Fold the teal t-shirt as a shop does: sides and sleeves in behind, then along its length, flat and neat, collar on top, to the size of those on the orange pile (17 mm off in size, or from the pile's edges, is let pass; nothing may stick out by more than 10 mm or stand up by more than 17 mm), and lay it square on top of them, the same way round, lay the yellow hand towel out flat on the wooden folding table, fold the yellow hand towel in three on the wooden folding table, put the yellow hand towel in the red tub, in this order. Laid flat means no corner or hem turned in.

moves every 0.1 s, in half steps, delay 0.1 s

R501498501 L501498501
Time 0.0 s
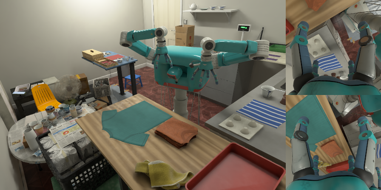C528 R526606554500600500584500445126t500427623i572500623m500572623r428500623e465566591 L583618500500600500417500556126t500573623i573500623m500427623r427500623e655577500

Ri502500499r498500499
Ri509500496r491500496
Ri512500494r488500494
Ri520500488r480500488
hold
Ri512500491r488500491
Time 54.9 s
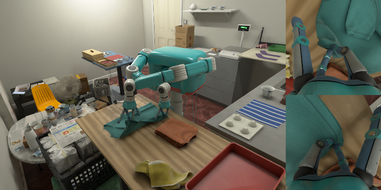C528 R527690520501600500563500422000t500491625i592500612m500504626r409500613e472623566 L467666483489599492433499574000t500504625i583500619m500492624r425500622e544602497

R498502506i495500504m500456458
R497496508500500503500i494500504r503500502
R496488509i494500504
R496480512i494500504
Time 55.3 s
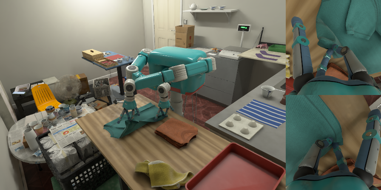C528 R526689521500600500563500422000t500490626i586500616m500503626r414500617e471623566 L467667483489599492433499574000t500504625i583500619m500492624r425500622e544602497

R495478516i494500503r502500501
R492478517
R491480518r502500501
R492482521i496500502r503500501
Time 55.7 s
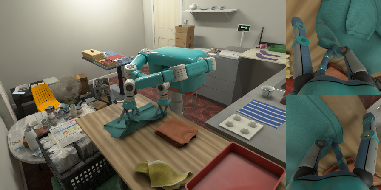C528 R524685524500600500563500422000t500490626i580500620m500503626r417500618e467620568 L467666483489599492433499574000t500504625i583500619m500492624r425500622e544602497

R490484523i496500502r503500502
R490486523r503500502
R490488520r504500502
R492492517r501500500
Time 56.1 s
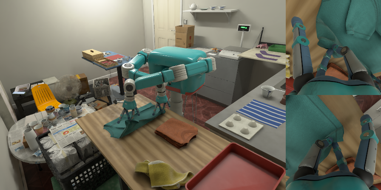C528 R522683528500600500563500422000t500490626i576500622m500503626r420500620e463619570 L467666483489599492433499574000t500504625i583500619m500492624r425500622e544602497

R496494512
Rr501500500
Rr503500501
hold
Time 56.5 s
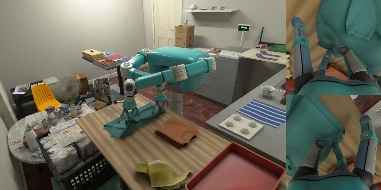C528 R521682530500600500563500422000t500490626i576500622m500503626r423500621e462619570 L467666483489599492433499574000t500504625i583500619m500492624r425500622e544602497

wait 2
L503496502
R506498502 L507496500 B501500497
R509498504500498500500 L510496500 B503500493
R511498506 L514498501500498500500 B504500488
R512498507500498500500 L518498503 B505500484
